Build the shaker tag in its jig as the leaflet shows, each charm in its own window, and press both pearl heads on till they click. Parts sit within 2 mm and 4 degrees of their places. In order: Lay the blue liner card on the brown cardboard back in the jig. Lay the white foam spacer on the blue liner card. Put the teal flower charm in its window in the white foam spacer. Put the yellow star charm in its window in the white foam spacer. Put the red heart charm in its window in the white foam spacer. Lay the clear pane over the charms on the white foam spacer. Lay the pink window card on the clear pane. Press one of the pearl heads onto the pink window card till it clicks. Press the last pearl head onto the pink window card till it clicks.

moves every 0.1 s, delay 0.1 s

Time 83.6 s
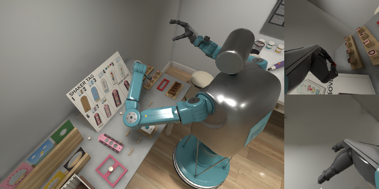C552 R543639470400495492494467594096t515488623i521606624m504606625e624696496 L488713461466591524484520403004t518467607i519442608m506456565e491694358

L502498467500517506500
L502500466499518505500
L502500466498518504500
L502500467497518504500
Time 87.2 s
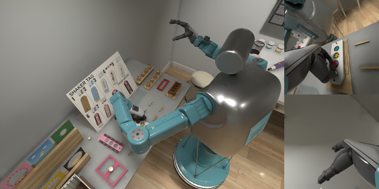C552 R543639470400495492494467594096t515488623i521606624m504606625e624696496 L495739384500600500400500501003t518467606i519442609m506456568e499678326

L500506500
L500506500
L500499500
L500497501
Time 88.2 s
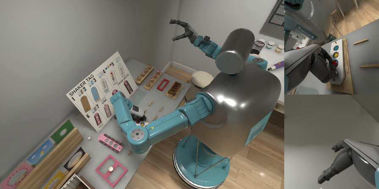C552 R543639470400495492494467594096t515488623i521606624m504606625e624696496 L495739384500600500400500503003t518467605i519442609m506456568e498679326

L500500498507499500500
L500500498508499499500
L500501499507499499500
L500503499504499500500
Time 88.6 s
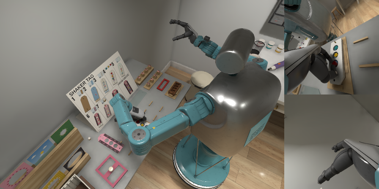C552 R543639470400495492494467594096t515488623i521606624m504606625e624696496 L495739384500600509400500502003t518467605i519442609m506456568e500674323

L500504500
L500506500
L500505500t500498500i500502499
L500499500
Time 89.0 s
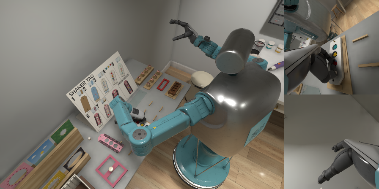C552 R544639470400495492494467594096t515488623i521606624m504606625e624696496 L495741384500599513400500501001t518466605i519445607m506456568e501673322

L500499500
Lt500499500i500501500
Lt500498500
hold
Li500501500
L500499500t500499500i500502500m500500499
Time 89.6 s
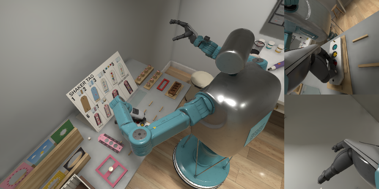C552 R543639470400495492494467594096t515488623i521606624m504606625e624696496 L495740384500599513400500501000t518464605i519446607m506456568e501673322

L500493500500498500500t500498501i500501501m500501507
L500488499499496500500t499496501i500502501
L500489499499491499500
L500493499499486499500t499496500
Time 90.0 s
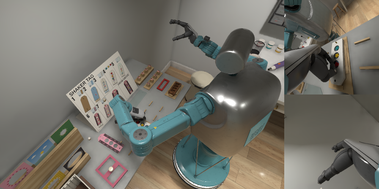C552 R543639470400495492494467594096t515488623i521606624m504606625e624696496 L495737384500599512400500496000t518461606i519448608m506457573e501671322

L500496499499484499500t500500499
L500497499498483499500t501498498i501504498m500499498
L500497499498482499500t501497498m500500497
L500497499499482499500m500500497
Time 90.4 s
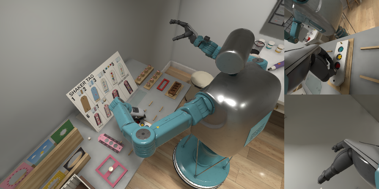C552 R543639470400495492494467594096t515488623i521606624m504606625e624696496 L495736383499600509404501473000t518460606i519449608m506457573e504666319

L500497499499482499500m500500497
L499498499499482499500m500500497
L499498499499483499500i500503498m500500497
L500497499499483499500m500500497
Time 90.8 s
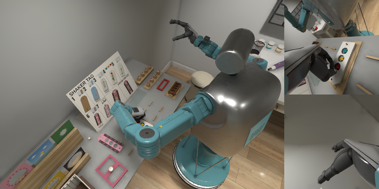C552 R543639470400495492494467594096t515488623i521606624m504606625e624696496 L495735383498600507414502448000t518460606i520449608m507457570e507660316

L500497499498482498500m500500497
L500498499498482499500m500500497
L500498500499483499500
L500497499499483499500m500499498
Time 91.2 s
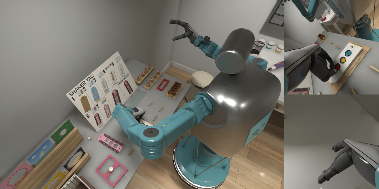C552 R543639470400495492494467594096t515488623i521606624m504606625e624696496 L495734382498600503431501428000t518460606i519449607m507456566e511655314

L500497499499482499500
L500498499499482499500
L500498499499484499500
L499498500499486499500
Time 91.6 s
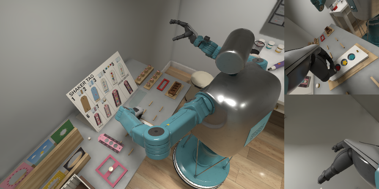C552 R543639470400495492494467594096t515488623i521606624m504606625e624696496 L495732382499600501452501412000t518460606i519449607m507455565e515650312

L500499500499489499500
L500499499499493499500
hold
L500500500500499500500
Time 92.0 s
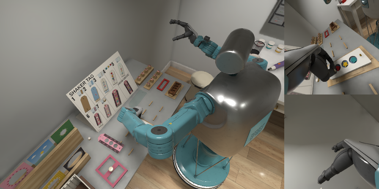C552 R543639470400495492494467594096t515488623i521606624m504606625e624696496 L495732382501600500464500407000t518460606i519449607m507455565e518647311

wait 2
Lt499499501i500502500
Lt499498502
hold
Lt500498502i501502500
Lt500498502
Li501502500
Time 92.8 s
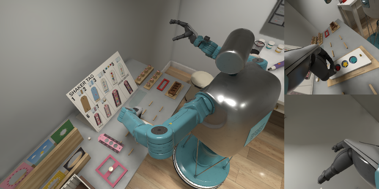C552 R543639470400495492494467594096t515488623i521606624m504606625e624696496 L495732382500600500465500406000t517460609i519448609m507455565e518647311

Lt500498502i501502500
hold
Li501502500
Lt500498501
Lt499498501i500502500
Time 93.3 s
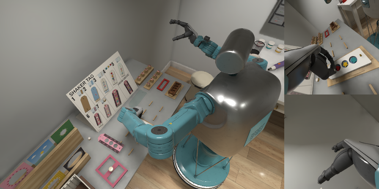C552 R543639470400495492494467594096t515488623i521606624m504606625e624696496 L495732382500600500465500406000t517459611i521448612m507455565e518647311

Lt499498501i500502500
Lt500498501i500502500
Lt500498501i500502500
Lt500498501i500502500
Lt500498501i500502500
Lt500498501i500502500
Lt500498501i500502500
Lt500498501i500502500
Lt500498501i500502500
Lt500498501i500502500
Lt500498501i500502500
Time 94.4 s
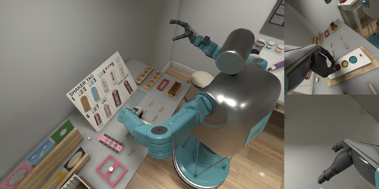C552 R543639470400495492494467594096t515488623i521606624m504606625e624696496 L495732382500600500465500406000t516457617i521446616m507455565e518647311

Li500502500
Lt499498501i500502500
Lt498498501
Lt497498501i499502500
Lt496498500
L499502500t497498500i500502500
L498504500t498498501i500502500
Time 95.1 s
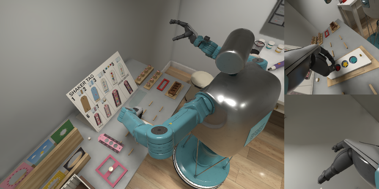C552 R543639470400495492494467594096t515488623i521606624m504606625e624696496 L495732382500600500465500406000t512456619i521446618m507455565e518647311

L498505500
L499505500i500502500
L499506500t500499501
L499506500i500502500
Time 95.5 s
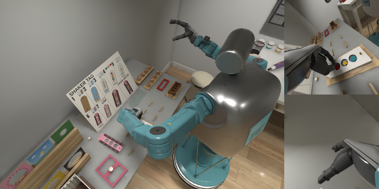C552 R543639470400495492494467594096t515488623i521606624m504606625e624696496 L494734382500600500465500406000t511455620i521447619m507455565e517648311

L500506500
L500505500t500500501
L500505500i500502500
L500505500t500501501
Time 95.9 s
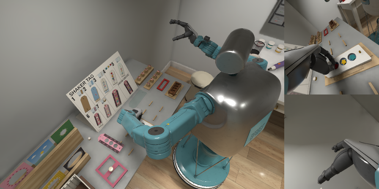C552 R543639470400495492494467594096t515488623i521606624m504606625e624696496 L494736382500600500465500406000t510456622i521448619m507455565e516649312

L500500500
Lt501502501
Lt501501501i499502500
hold
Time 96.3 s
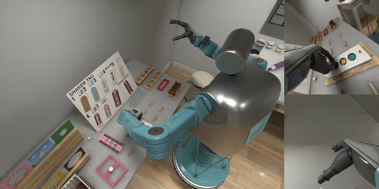C552 R543639470400495492494467594096t515488623i521606624m504606625e624696496 L494736382500600500465500406000t510456622i521449620m507455565e516649312

Lt501500501
Lt501501501i500502500
Lt500502501
L501501499501500502500t500504502
L502500499501500504500t500506502i500502500
L503500498502500507500t500505501
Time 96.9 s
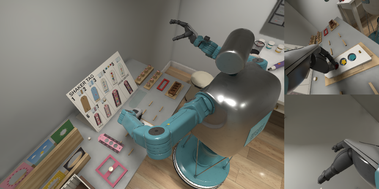C552 R543639470400495492494467594096t515488623i521606624m504606625e624696496 L494736382498600501464500407000t510457623i521450620m507455565e516649311

L504501497504499509500i500502500
L504502497504500509500t500504501
L503502498502500506500i499502500
L501504500t500504501
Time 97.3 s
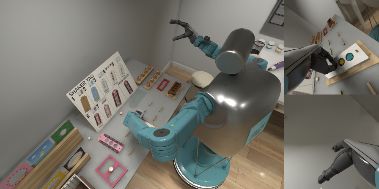C552 R544639470400495492494467594096t515488623i521606624m504606625e624696496 L496737381486599505465500406000t510460624i521451620m507455565e520647309

L500506500i500502500
L499500500
Lt500502500
Lt500502501i500500501
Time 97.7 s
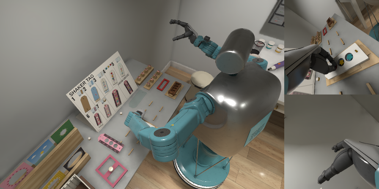C552 R543639470400495492494467594096t515488623i521606624m504606625e624696496 L496737381485599505465500406000t510461624i521453621m507455565e521646309

L500500499
Li500499501
Li500498501
Li500498501
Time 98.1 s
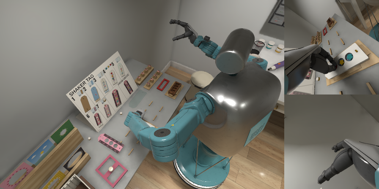C552 R543639470400495492494467594096t515488623i521606624m504606625e624696496 L496737381486599505465500406000t510460624i521452622m507455565e521646308

hold
Li500499501
Li500499501
Li500499501
L500500502i500497501
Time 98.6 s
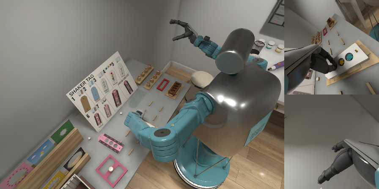C552 R543639470400495492494467594096t515488623i521606624m504606625e624696496 L496737381486599505465500406000t510460624i521450623m507455565e521646308

L499500504i500496501
L500501503i501496501
L500502501
L500500500i501498501
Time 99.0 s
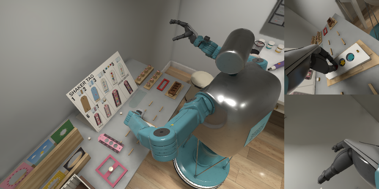C552 R543639470400495492494467594096t515488623i521606624m504606625e624696496 L496736382486599505465500406000t510461625i521449623m507455565e520646309

Lt500502500i501499500
Li500500501
Li499501500
Li499502500
Li500499500
hold
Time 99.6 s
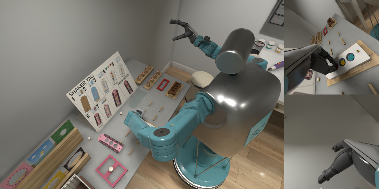C552 R543639470400495492494467594096t515488623i521606624m504606625e624696496 L496736382486599505465500406000t510462624i521449624m507455565e520646309

L500500500500500499500t501502500
L499498501499500497500
L498497502498500495500
L497498503497500492500
L497499504497500492500
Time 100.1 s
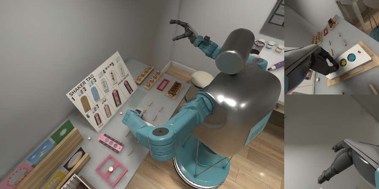C552 R543639470400495492494467594096t515488623i521606624m504606625e624696496 L495735382491600503465500406000t511464624i521448624m507455565e519647310

L498499503498500493500
L499499502499500495500
hold
hold
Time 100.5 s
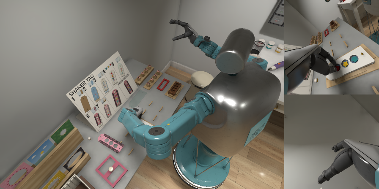C552 R543639470400495492494467594096t515488623i521606624m504606625e624696496 L495735383500600501465501406000t511464624i521448624m507455565e516649311

Lt504501501
hold
hold
Lt503500500
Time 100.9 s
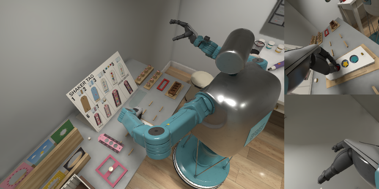C552 R543639470400495492494467594096t515488623i521606624m504606625e624696496 L495735383500600501465501406000t515465625i521448624m507455565e516649312

Lt503500500
hold
Lt502500500
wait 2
L500501500
L500502500
L500502499
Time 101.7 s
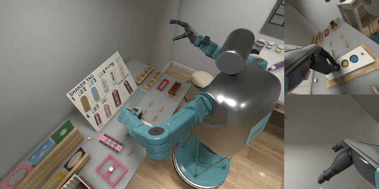C552 R543639470400495492494467594096t515488623i521606624m504606625e624696496 L495735383500600501465501406000t518465625i521448624m507455565e516649312

L500502499
L500502500
L500503501
L500500500t501501500
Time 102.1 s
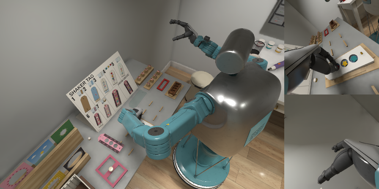C552 R543639470400495492494467594096t515488623i521606624m504606625e624696496 L495736383500600501465501406000t518465625i521448624m507455565e515650312

Lt502501500
hold
hold
Lt500501500
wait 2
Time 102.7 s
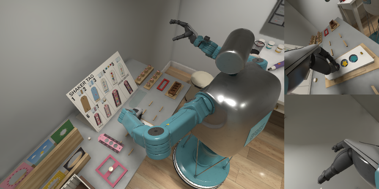C552 R543639470400495492494467594096t515488623i521606624m504606625e624696496 L495736383500600501465501406000t520466625i521448624m507455565e515650312

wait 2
Lt499497500
Lt500492498
hold
Lt501492497
Lt501492497
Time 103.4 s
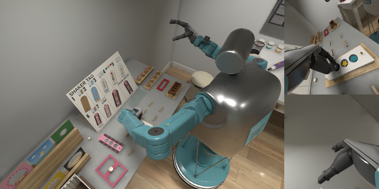C552 R543639470400495492494467594096t515488623i521606624m504606625e624696496 L495736383500600501465501406000t520460624i521447624m507455565e515650312

hold
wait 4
L499499500501500499500
L498498499504500498500
L497499497507500498500
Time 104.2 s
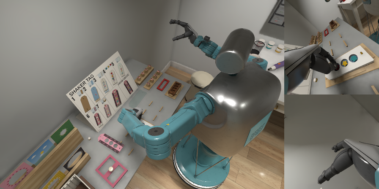C552 R543639470400495492494467594096t515488623i521606624m504606625e624696496 L495736383501600501465501406000t520458623i521446625m507455565e515650311

L497500496508500498500t500495498e505513490
L498501497506500498500e503513492
L499502499503500498500
L499502500
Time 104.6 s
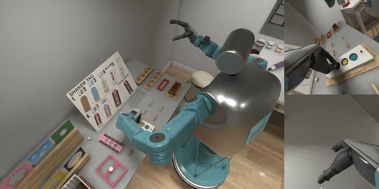C552 R543639470400495492494467594096t515488623i521606624m504606625e624696496 L494736382504599511465512407000t520457622i521446625m507455565e517654308

L500502500
L500502500
L500503500
L500503500
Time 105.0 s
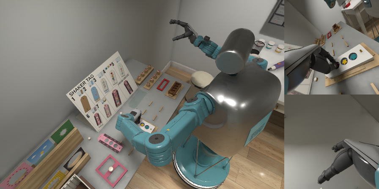C552 R543639470400495492494467594096t515488623i521606624m504606625e624696496 L494736382505599512465513407000t520457622i521446625m507455565e517655308

L500500500t502496499
Lt502498499
hold
Lt501497499
